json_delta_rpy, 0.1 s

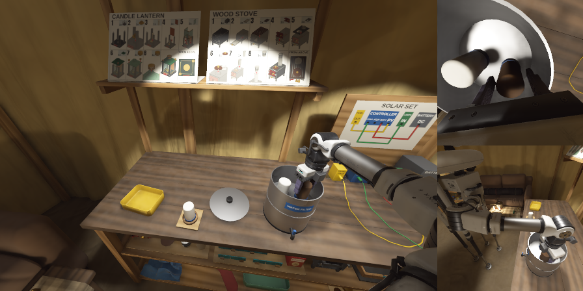R 796 -161 181, -1 1 -100, 63 -77 -1, 66. Base. Camera 255 29 677, 80 27 -54, 32 -95 0

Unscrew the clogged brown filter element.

{"arm": {"position": {"x": -0.2, "y": 0.3, "z": -0.9}}}
